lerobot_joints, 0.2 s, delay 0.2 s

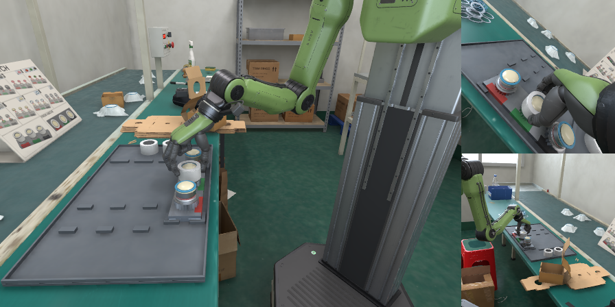R joints 0 12 109 -73 23, 483 -242 829, 2 2 -100, 95 -32 1, 49, tips 15 15 124, 24 78 125, 6 79 125, -10 43 56. Torso joints 748. Base. Camera 768 290 1150, -56 -71 -43, -79 61 1
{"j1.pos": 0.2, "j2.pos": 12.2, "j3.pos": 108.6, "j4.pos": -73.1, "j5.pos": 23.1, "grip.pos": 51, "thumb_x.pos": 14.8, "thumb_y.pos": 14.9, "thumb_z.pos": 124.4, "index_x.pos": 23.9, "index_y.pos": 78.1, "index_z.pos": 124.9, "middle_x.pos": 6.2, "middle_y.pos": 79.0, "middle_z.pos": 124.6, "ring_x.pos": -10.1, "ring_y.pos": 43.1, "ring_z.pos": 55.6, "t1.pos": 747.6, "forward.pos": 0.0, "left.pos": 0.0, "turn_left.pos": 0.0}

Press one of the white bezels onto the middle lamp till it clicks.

{"j1.pos": 0.3, "j2.pos": 12.1, "j3.pos": 107.3, "j4.pos": -72.7, "j5.pos": 23.0, "grip.pos": 35, "thumb_x.pos": 18.7, "thumb_y.pos": 57.4, "thumb_z.pos": 110.4, "index_x.pos": 21.7, "index_y.pos": 57.6, "index_z.pos": 120.7, "middle_x.pos": 6.1, "middle_y.pos": 58.6, "middle_z.pos": 119.3, "ring_x.pos": -10.0, "ring_y.pos": 43.2, "ring_z.pos": 55.6, "t1.pos": 746.5, "forward.pos": 0.1, "left.pos": 0.0, "turn_left.pos": 0.0}
